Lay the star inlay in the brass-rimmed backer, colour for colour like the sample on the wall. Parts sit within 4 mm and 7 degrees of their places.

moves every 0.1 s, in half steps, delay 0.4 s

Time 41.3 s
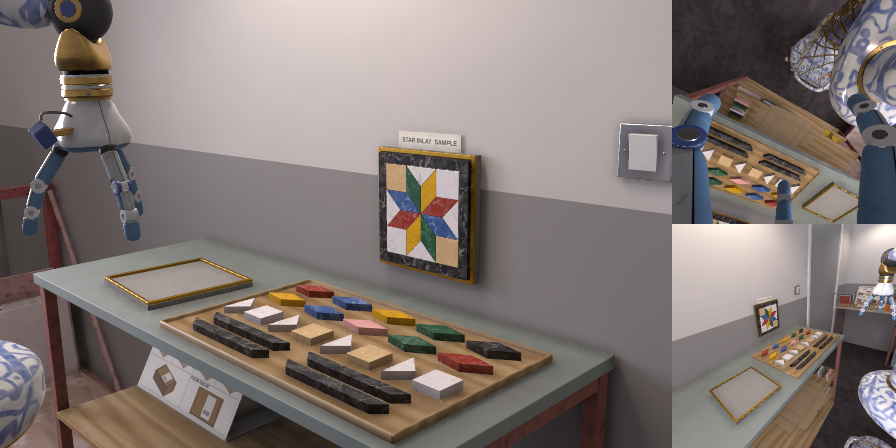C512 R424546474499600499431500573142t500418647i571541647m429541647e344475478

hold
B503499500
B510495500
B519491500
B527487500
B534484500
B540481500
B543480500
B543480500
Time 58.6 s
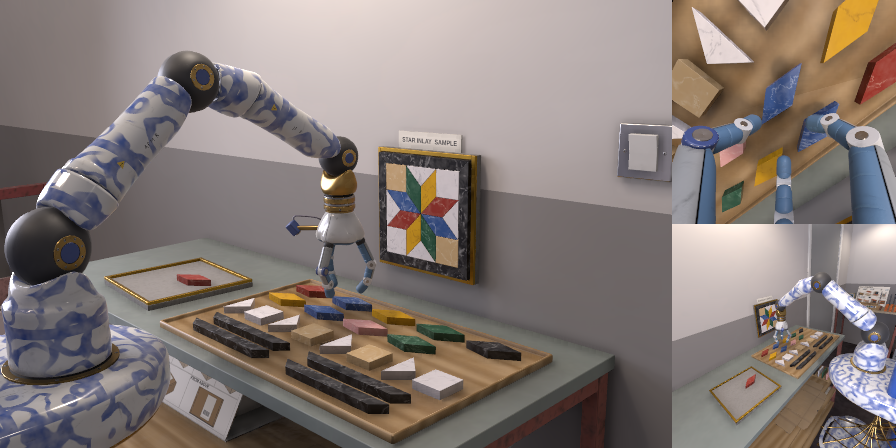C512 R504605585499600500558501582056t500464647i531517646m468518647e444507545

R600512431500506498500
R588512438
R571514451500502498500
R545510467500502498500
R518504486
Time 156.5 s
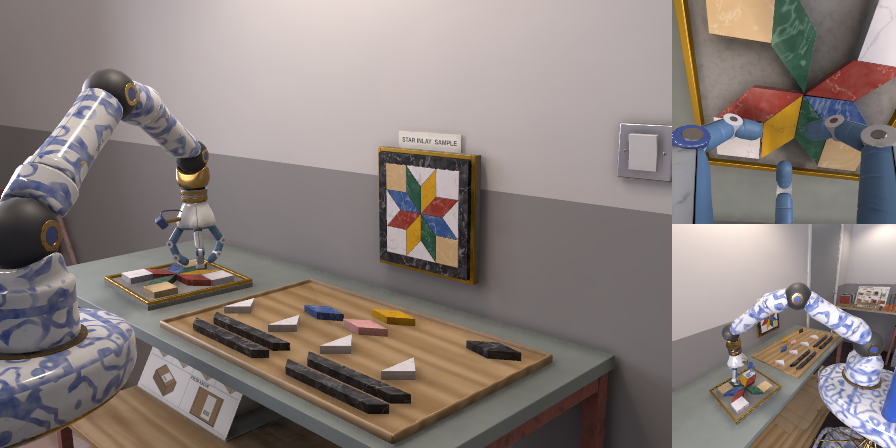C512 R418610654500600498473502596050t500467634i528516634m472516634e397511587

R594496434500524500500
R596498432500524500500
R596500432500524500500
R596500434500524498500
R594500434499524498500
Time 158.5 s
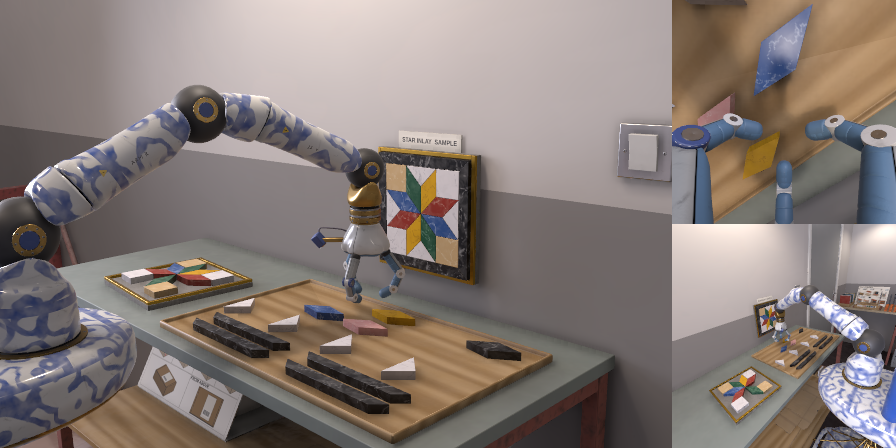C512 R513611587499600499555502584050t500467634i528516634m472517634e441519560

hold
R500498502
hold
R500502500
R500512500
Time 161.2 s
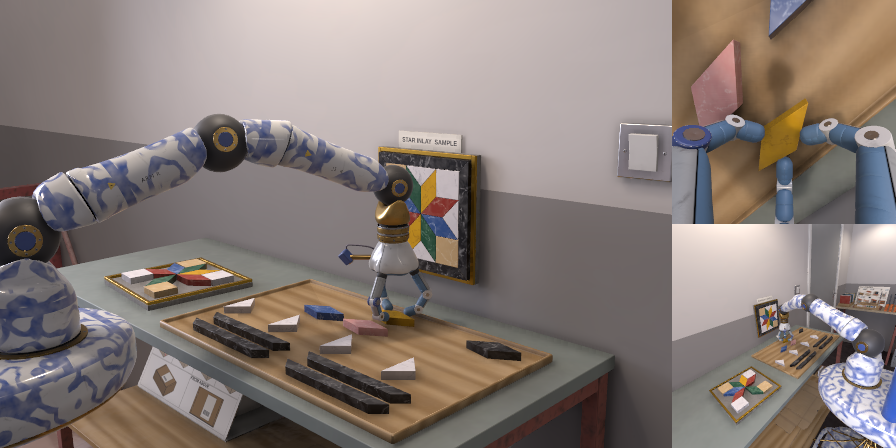C512 R524617580500600499562501578039t500469632i522514632m478513632e450530556

R500472500
Rt500503499i497496498m502496498
hold
hold
R474496513500494500500
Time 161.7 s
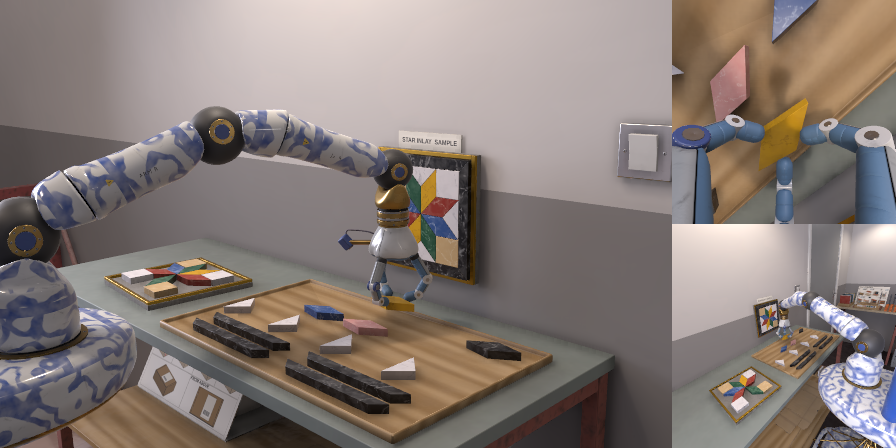C512 R524609580500600499562501578039t500469632i522514632m478513632e449527555

R447492527500488500500
R423490540498484500500
R409492548500482500500
R402494551500480502500
R400494551500480502500t500504498i498496498
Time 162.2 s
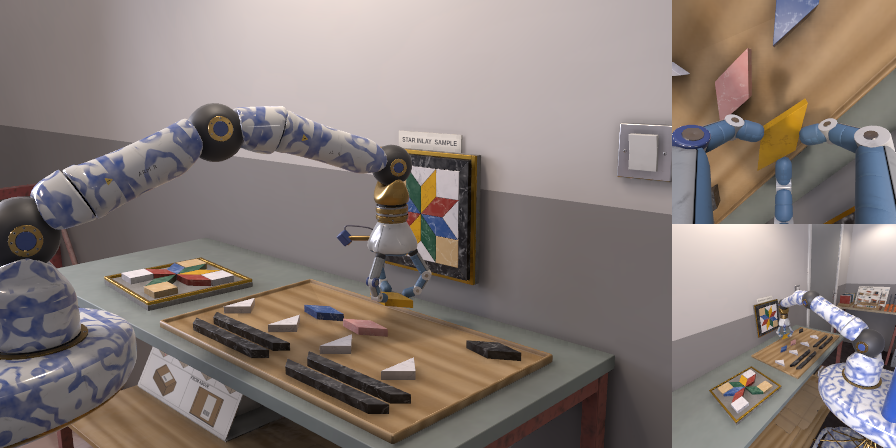C512 R520608582500600499560501580039t500469633i522513632m478512632e445521557

R402496551500480502500e442458521
R402496551500478500500
R402498551500478500500
R402498549500480502500
R404498551500480502500
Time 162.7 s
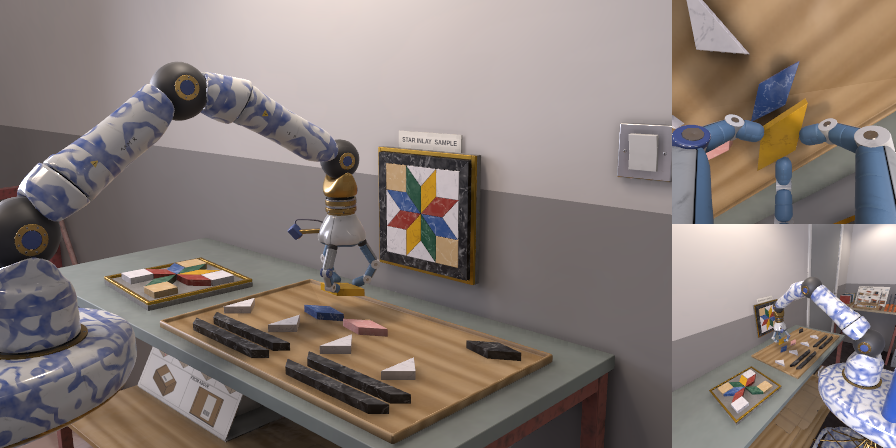C512 R494607595500600499544501590039t500469633i522513632m478512632e429506562

R404498551500480502500
R402500549500480502500
R402500551500480500500
R402502551500480500500
R402502551500480502500
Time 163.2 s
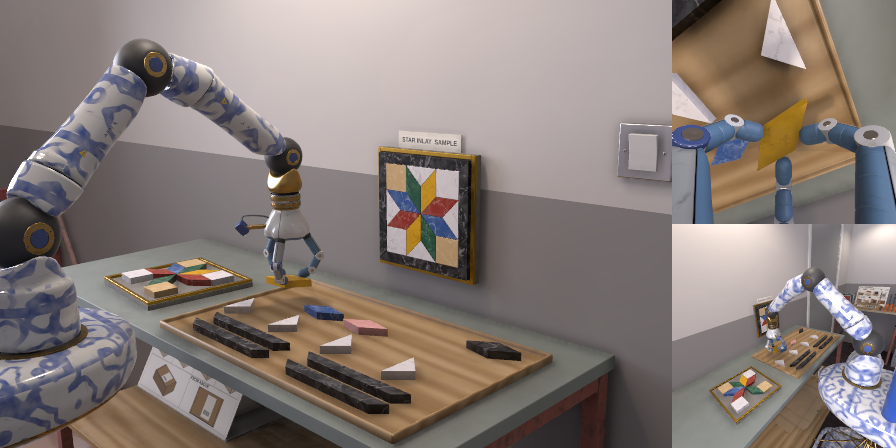C512 R467606609501600499525501597039t500469633i522513632m478512632e415498566

R402502549500480502500
R402502551502478500500
R402502551502478500500
R404504550500480502500
R404506551500480502500e459510525
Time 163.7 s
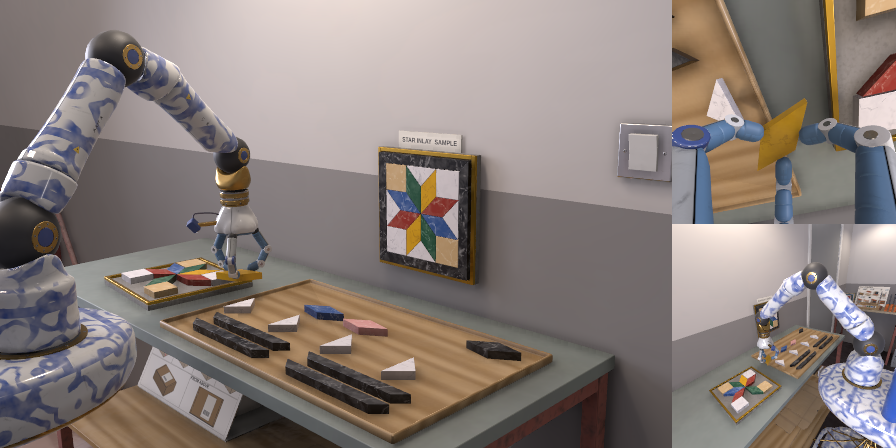C512 R440607623501600499506501600039t500469633i522513632m478512632e403495570

R402506551500480500500
R402506551502480500500
R407508548501480502500
R421508539501484502500
R442506530500488500500
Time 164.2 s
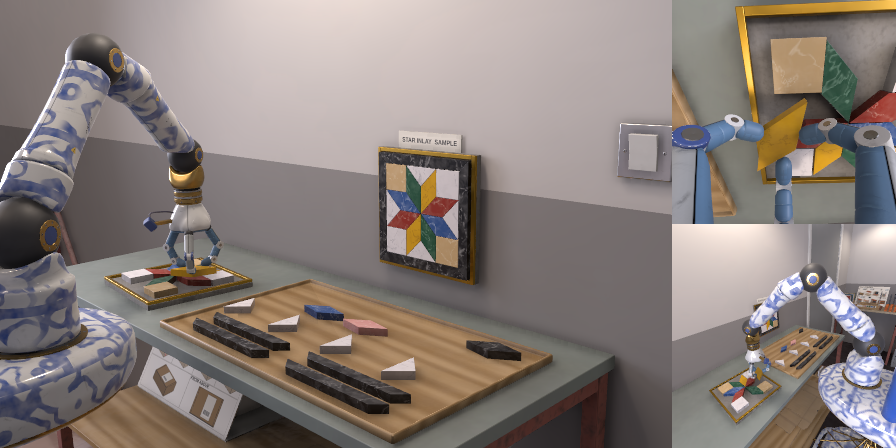C512 R413608637500600499486501599039t500469633i522513632m478512632e392497576

R470502516
R491502504502498500500
hold
hold
hold
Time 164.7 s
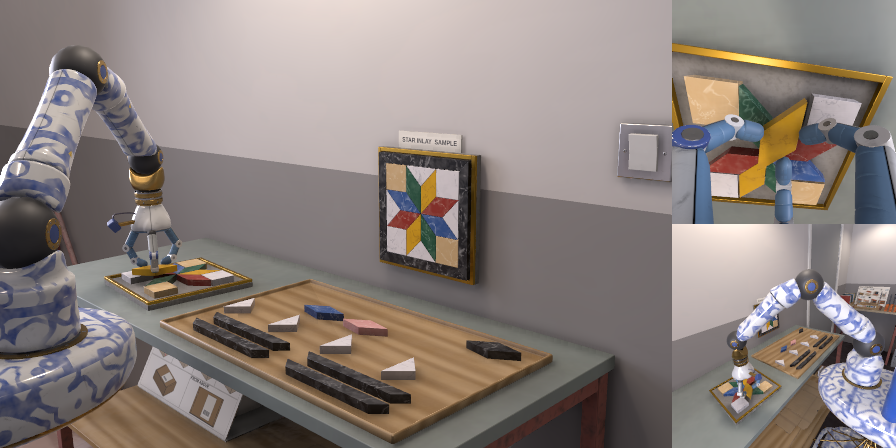C512 R393610647501600499472501596039t500469633i522513632m478512632e385502581

hold
R500508500498500500500
R500518502496500499500
R501518502
R504512501
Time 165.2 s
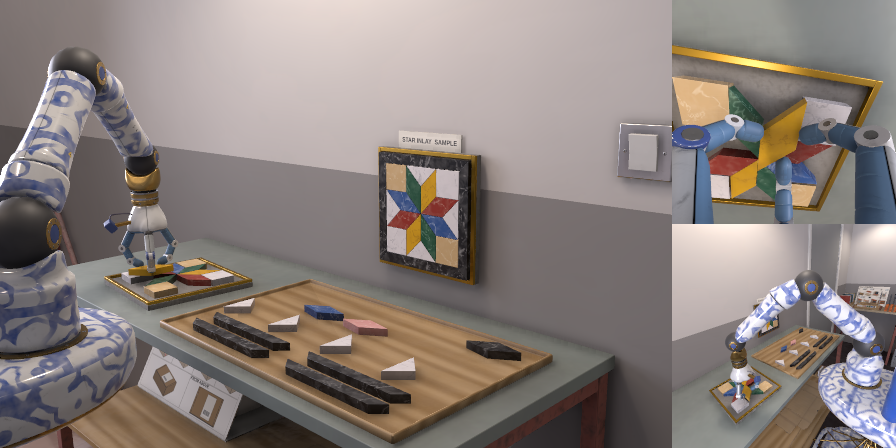C512 R392611647500600500471500596039t500469633i522513632m478512632e385501581

R506506499
R506502501
R504500501
hold
hold
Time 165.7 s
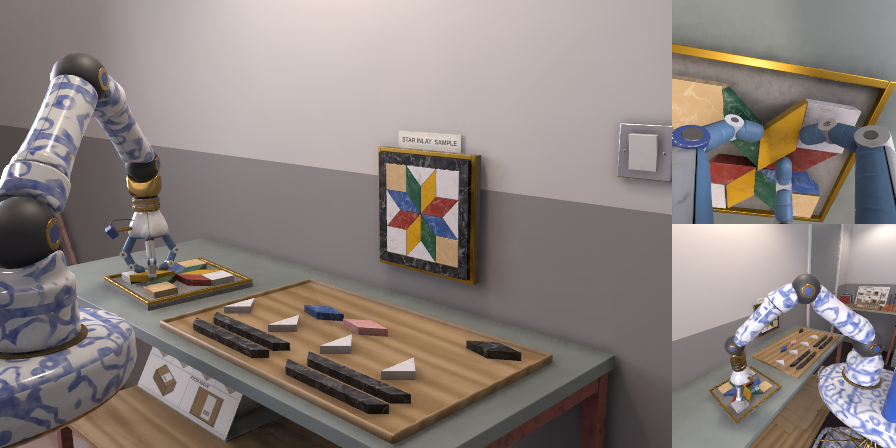C512 R393614648501600498471502596039t500469633i522513632m478512632e385504583

R500500500t500504499i499497499m501497499
Rt500501500i500499500m500499500
Rt500499501i501500500m499500500
Ri501501500m499501500
Rt500497503i504502500m496503500
Rt500498502i505503502m495504502
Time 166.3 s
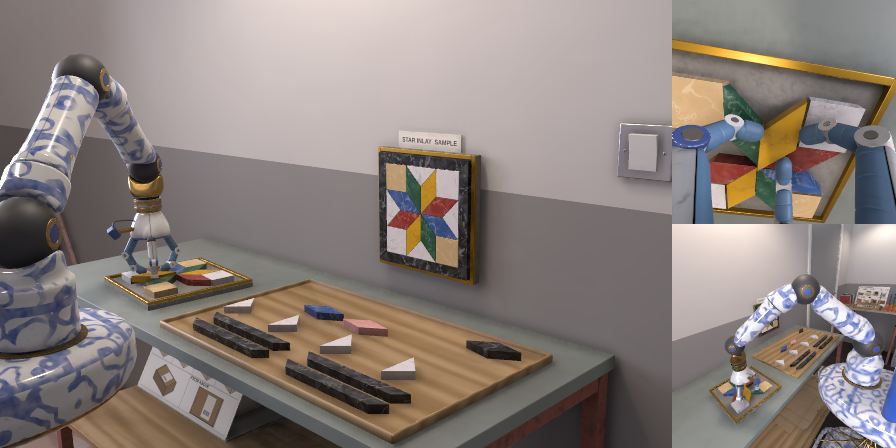C512 R393615648501600499471502596039t500468633i522513632m478512632e386504584

Rt500500499
Rt500500499i503502501
R500498500
R500492500
R500484500m499500500
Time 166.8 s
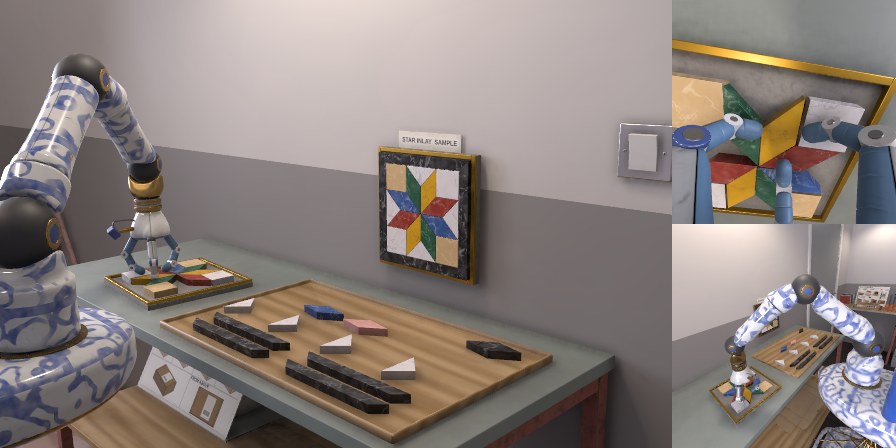C512 R393614648501600499471502596047t500467635i526515633m474515633e386504584

R500474500
R505468497
R524474483500506500500
R550484469500514500500
R574492456500522500500
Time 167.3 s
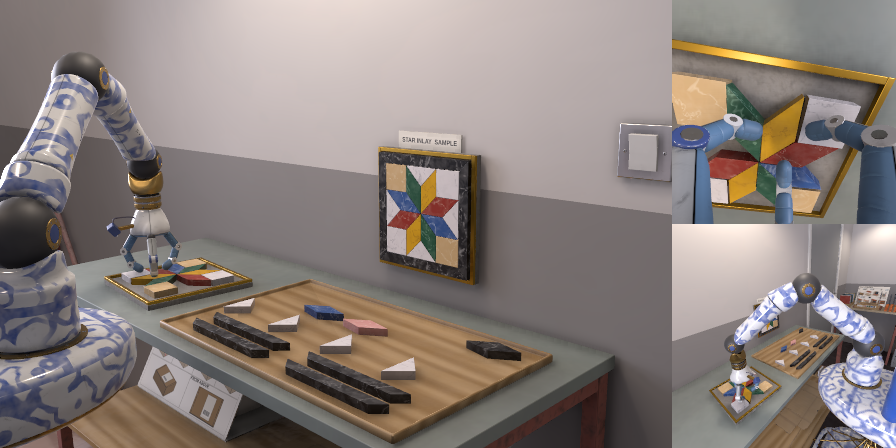C512 R393611648501600499471501596049t500467634i528516634m472516634e385503582

R589494445500526500500
R596496440500526500500
R598498441498526501500
R598498443498526500500
R596500440500528500500
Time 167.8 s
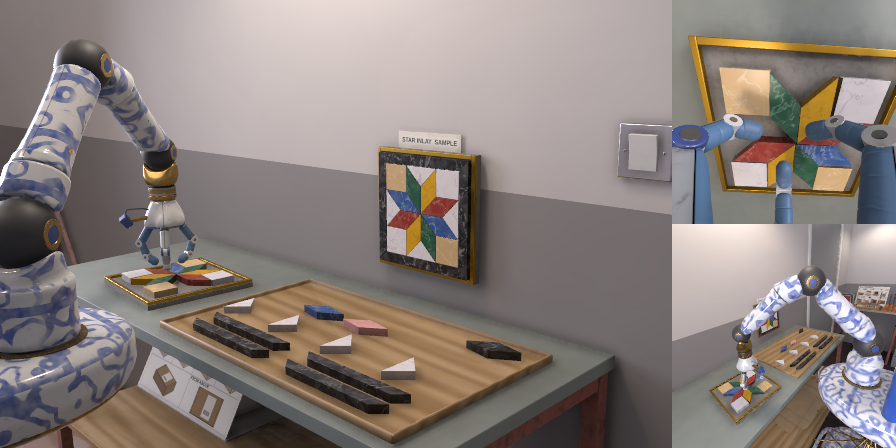C512 R409607639501600499486501599050t500467634i528516634m472516634e391497575

R594500440500528500500e529496482
R596502440498526500500
R596504442498526500500
R598506441500526498500
R598508441500526498500
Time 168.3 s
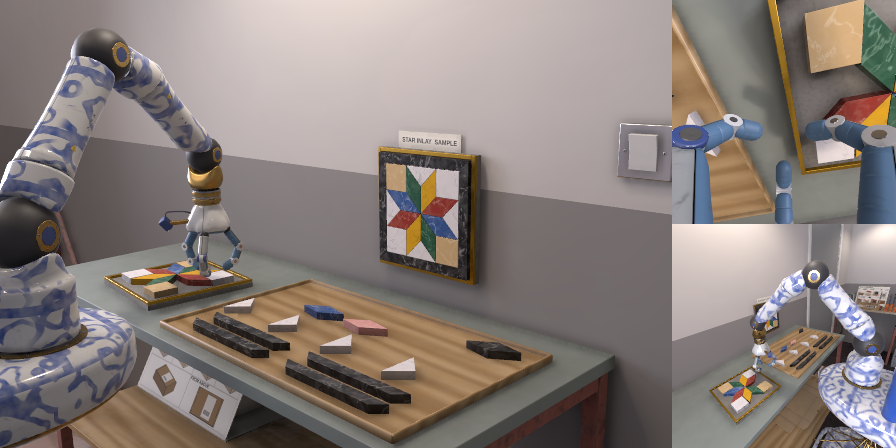C512 R435607622499600499512501599050t500467634i528516634m472516634e401494569

R596508440500526500500
R596510440500528500500
R596510442500528498500
R594512442499526498500
R592514441499526498500
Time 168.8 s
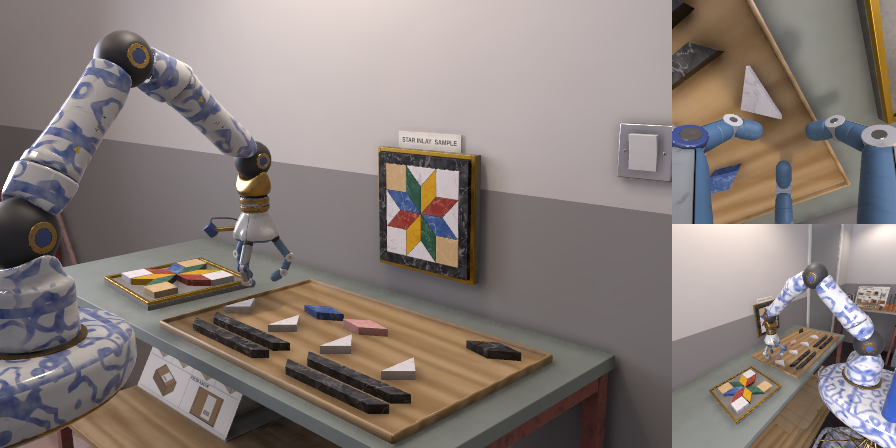C512 R459608608499600499534501594050t500467634i528516634m472516634e410496566

R577514452500522498500
R558512464500516500500
R531508481500508500500
hold
hold
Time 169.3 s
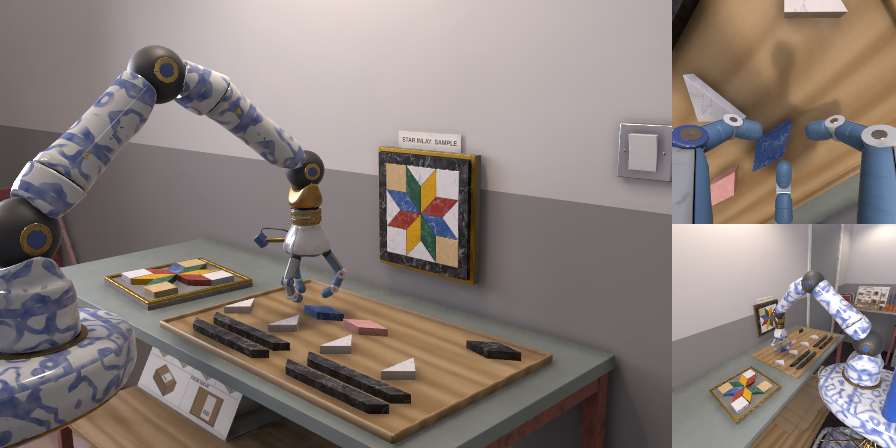C512 R485612592499600499557502582050t500467634i528516634m472516634e424502563

hold
R500512500500500498500
R498524500
R498522500
R500512500
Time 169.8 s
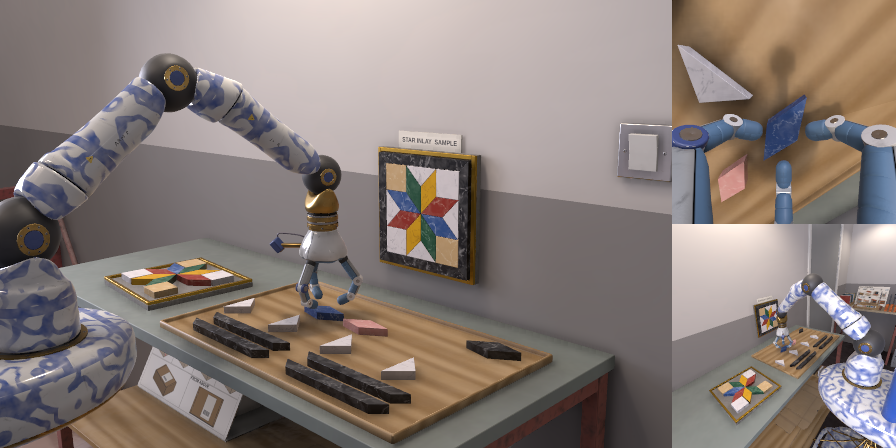C512 R490613589499600499561502579050t500467634i528516634m472516634e429506562

R500506500
hold
hold
Rt500503499i498499499m502499499
Rt500505499i496497499m504498499
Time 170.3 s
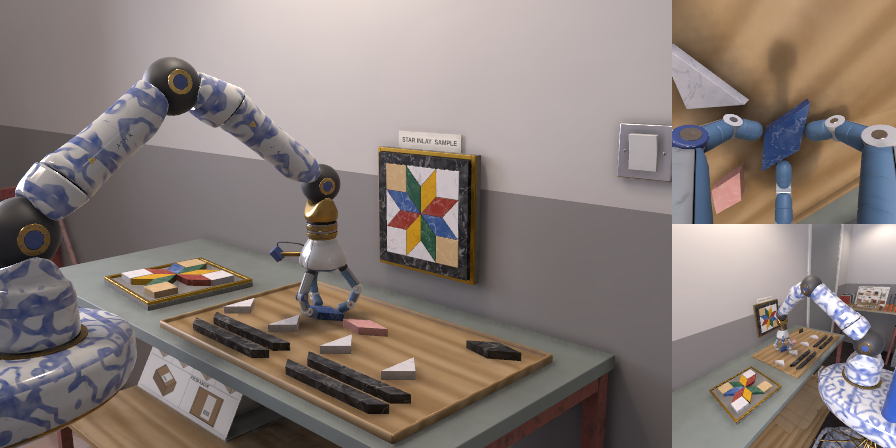C512 R490618589500600499561501579050t500467634i528516634m472516634e430507562

Rm504498499
Ri495497500m505498500
Rt500497501i499500500m501500500
Rt500499500i497498498m503498498
Rt500502499i495497497m505497497
Ri495497497
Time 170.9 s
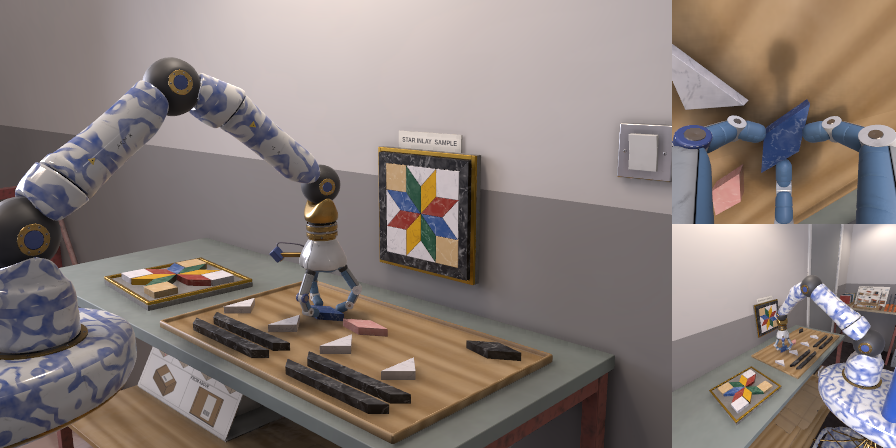C512 R490618589500600499561501579042t500470633i525514633m476514633e430507562

Rt500504497i495497498m504497498
hold
hold
hold
R500498500
R500494500
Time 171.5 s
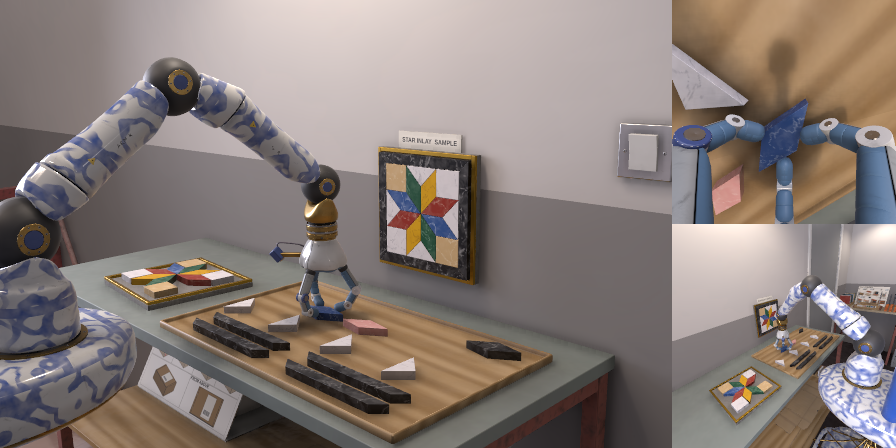C512 R490618589500600499561501579039t500470632i522514632m478514632e430507562

R500488500
R500480500t500503499i497496498
R500472500
R500462500
R500460500500502500500
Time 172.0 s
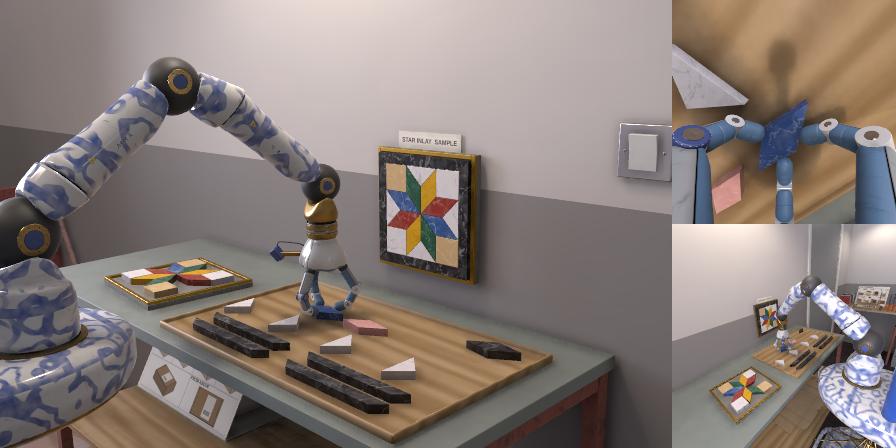C512 R490617589500600499561501579039t500469632i522514632m478513632e430507562

R500474500
hold
hold
hold
R476494513500504500500
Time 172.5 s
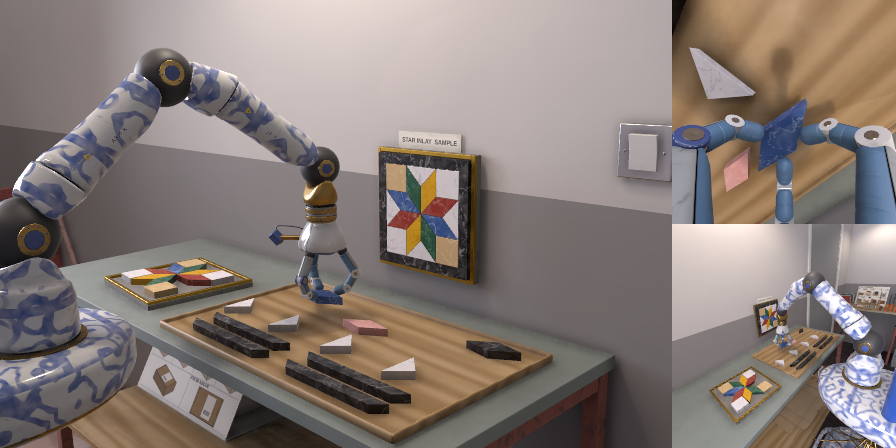C512 R490608589500600499562501579039t500469632i522513632m478513632e427503560

R452490530500510500500
R430490543500516500500i497496498m502496498e451480524
R416494550500518500500
R411494555500520500500
R412496553500520502500
R412498553500520502500
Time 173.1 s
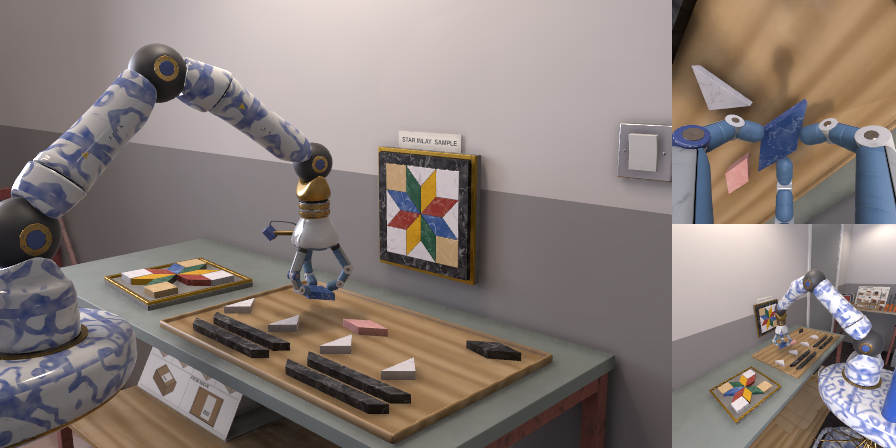C512 R483607593500600499566501575039t500469632i522513632m478513632e421500563

R411500555500520502500
R411500555500520502500
R412500553500520502500
R412502553500520500500t500505498i498496498m502497499
R411504555500520500500
